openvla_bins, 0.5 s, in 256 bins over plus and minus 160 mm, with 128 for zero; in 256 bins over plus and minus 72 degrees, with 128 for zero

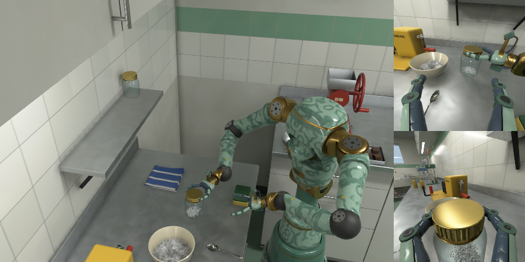R -10 241 1408, -69 40 -60, -72 -38 58, 55, tips 0 -35 96, 0 31 96. L 134 264 1341, -95 13 27, 16 -54 83, 83, tips 0 49 97, 0 -49 96. Camera 1118, -1 -84 -55

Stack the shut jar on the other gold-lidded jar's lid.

128 98 109 128 128 128 123 128 128 128 128 128 128 128 99 109 128 128 128 255 128 128 128 128 128 128
